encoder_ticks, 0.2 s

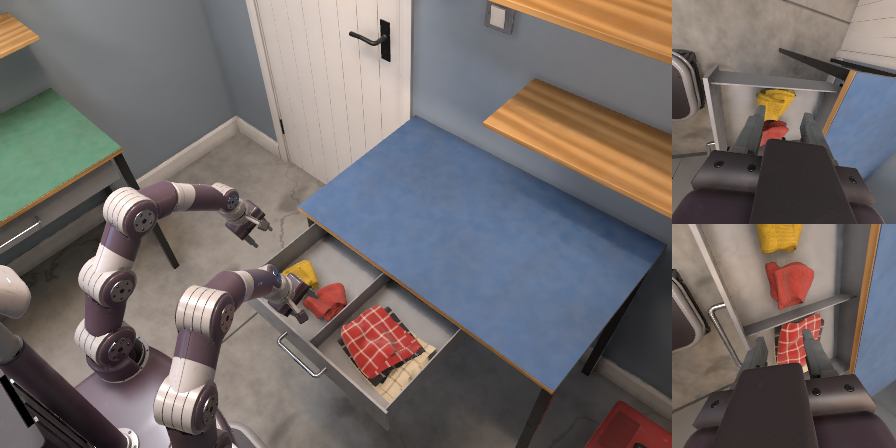R joints -29 15 29 95 -31 22 -34, 484 -7 818, 40 0 -91, 91 0 40, 52. L joints 8 29 5 98 5 30 78, 543 244 845, 31 0 -95, 95 0 31, 52. Torso joints 540. Base. Camera 67 -708 2066, 40 51 -76, 71 -70 -9
1722,2220,2380,3134,1692,2298,1660,52,2136,2374,2109,3167,2108,2388,2938,52,540,0,0,2048

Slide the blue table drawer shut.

1725,2199,2390,3156,1684,2291,1667,52,2136,2374,2109,3167,2107,2387,2938,52,540,0,0,2048
